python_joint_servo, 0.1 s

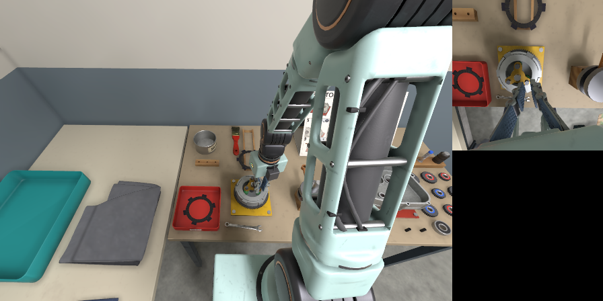R joints -6 21 -2 138 3 21 -15, 346 20 123, 0 0 -100, 28 -96 0, 16. Torso joints 402. Base. Camera -3 136 753, 63 1 -77, 2 -100 0
arm.servo_j([-0.102, 0.372, -0.043, 2.412, 0.047, 0.362, -0.264])
arm.gripper.move(0.016)
torso.move(0.402)
base.move(0.000, 0.000, 0.000)

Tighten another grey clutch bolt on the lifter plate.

arm.servo_j([0.021, 0.374, 0.082, 2.409, -0.086, 0.364, -0.626])
